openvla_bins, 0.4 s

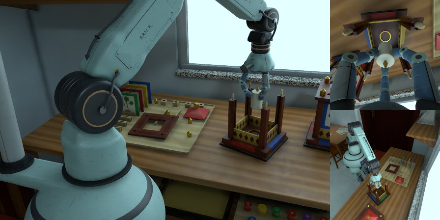R 317 -56 1102, 7 89 44, -25 -42 87, 32, tips 0 -23 146, 21 13 146, -21 12 146. Base. Camera 660, -6 -89 -45

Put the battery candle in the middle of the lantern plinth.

129 143 136 130 127 129 31 128 128 128 128 128 128 128 128 128 128 128 128
